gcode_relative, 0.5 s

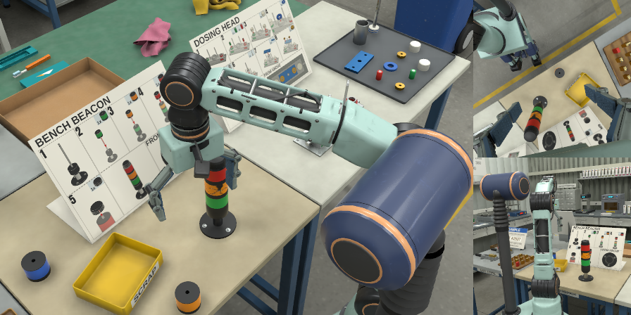R 301 270 329, 0 0 -100, 0 100 0, 138. Base. Camera -303 539 1100, 61 -36 -71, -51 -86 0

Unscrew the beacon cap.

M100 (base) 12.7 17.8 0.0
